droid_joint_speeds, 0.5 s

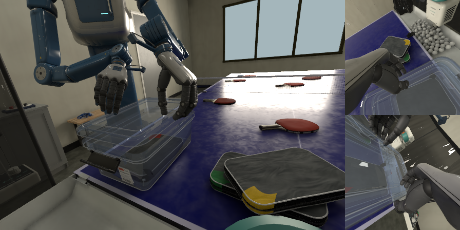R joints 17 9 -64 103 -34 -94 53, 578 38 210, 20 -34 -92, 98 2 21, 63, tips 21 24 177, 30 108 178, 6 108 178, -18 109 173, -39 112 155. L joints 22 21 -27 93 8 -88 75, 751 236 212, -4 -28 -96, -68 -70 23, 27, tips 21 -42 176, 29 -90 178, 5 -91 178, -19 -91 172, -39 -94 155. Torso joints 667. Camera 1272 128 391, -92 20 -34, 24 96 -10

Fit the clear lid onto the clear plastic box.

[-0.02, 0.00, 0.00, -0.06, -0.01, 0.05, 0.04, 0.65, 0.000, 0.000, 0.000, 0.000, 0.000, 0.000, 0.000, 0.000, 0.000, 0.000, 0.000, 0.000, 0.000, 0.000, 0.000, -0.02, -0.01, 0.00, -0.05, -0.02, 0.06, 0.00, 0.91, 0.000, 0.000, 0.000, 0.000, 0.000, 0.000, 0.000, 0.000, 0.000, 0.001, -0.002, 0.000, 0.000, 0.000, 0.000, 0.000]
